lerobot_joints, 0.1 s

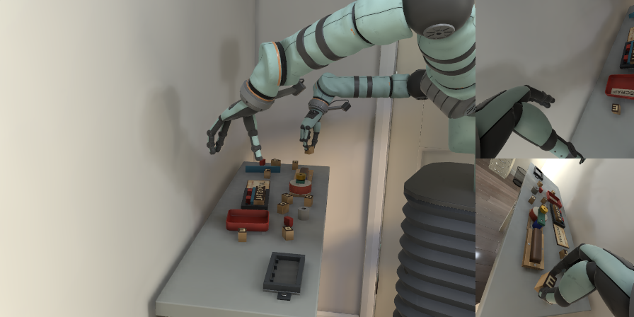R joints 58 48 -48 71 121 -78 -36, 561 -196 75, 1 0 -100, 19 98 0, 12, tips 13 21 105, 13 54 105, 5 37 57. L joints 45 123 -54 122 104 -37 36, 401 449 233, 0 0 -100, -100 0 0, 81, tips 13 10 103, 18 -89 104, 3 -90 105. Torso joints 269. Base. Camera -154 1268 513, 54 -79 -28, -83 -56 0
{"right_j1.pos": 58.0, "right_j2.pos": 47.9, "right_j3.pos": -47.6, "right_j4.pos": 70.7, "right_j5.pos": 121.2, "right_j6.pos": -78.3, "right_j7.pos": -35.9, "right_grip.pos": 15, "right_thumb_x.pos": 12.7, "right_thumb_y.pos": 20.6, "right_thumb_z.pos": 104.5, "right_index_x.pos": 12.6, "right_index_y.pos": 53.7, "right_index_z.pos": 105.5, "right_middle_x.pos": 5.4, "right_middle_y.pos": 36.8, "right_middle_z.pos": 57.1, "left_j1.pos": 44.5, "left_j2.pos": 123.4, "left_j3.pos": -53.5, "left_j4.pos": 121.9, "left_j5.pos": 103.8, "left_j6.pos": -37.2, "left_j7.pos": 36.3, "left_grip.pos": 100, "left_thumb_x.pos": 12.7, "left_thumb_y.pos": 10.3, "left_thumb_z.pos": 103.3, "left_index_x.pos": 17.8, "left_index_y.pos": -89.0, "left_index_z.pos": 104.3, "left_middle_x.pos": 3.4, "left_middle_y.pos": -89.5, "left_middle_z.pos": 105.2, "t1.pos": 269.3, "forward.pos": 0.0, "left.pos": 0.0, "turn_left.pos": 0.0}

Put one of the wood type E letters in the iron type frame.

{"right_j1.pos": 58.2, "right_j2.pos": 51.3, "right_j3.pos": -47.2, "right_j4.pos": 76.5, "right_j5.pos": 122.4, "right_j6.pos": -79.2, "right_j7.pos": -31.6, "right_grip.pos": 0, "right_thumb_x.pos": 13.7, "right_thumb_y.pos": 36.2, "right_thumb_z.pos": 99.8, "right_index_x.pos": 14.9, "right_index_y.pos": 38.8, "right_index_z.pos": 100.6, "right_middle_x.pos": 5.3, "right_middle_y.pos": 36.9, "right_middle_z.pos": 54.4, "left_j1.pos": 44.5, "left_j2.pos": 123.4, "left_j3.pos": -53.5, "left_j4.pos": 121.9, "left_j5.pos": 103.8, "left_j6.pos": -37.3, "left_j7.pos": 36.3, "left_grip.pos": 100, "left_thumb_x.pos": 12.7, "left_thumb_y.pos": 10.3, "left_thumb_z.pos": 103.3, "left_index_x.pos": 17.8, "left_index_y.pos": -89.0, "left_index_z.pos": 104.3, "left_middle_x.pos": 3.4, "left_middle_y.pos": -89.5, "left_middle_z.pos": 105.2, "t1.pos": 269.3, "forward.pos": 0.0, "left.pos": 0.0, "turn_left.pos": 0.0}
